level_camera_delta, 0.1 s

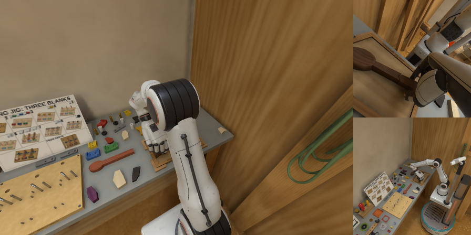R -88 643 468, 0 100 -1, 60 0 -80, 19, tips 21 38 176, 21 96 178, 9 61 105, -14 57 94, -30 56 84. Base. Camera 672, 0 66 75, 100 0 0

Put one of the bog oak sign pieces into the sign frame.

R500497500500500500501t500500500i500499500m500500500r500500500l500500500 B500500500
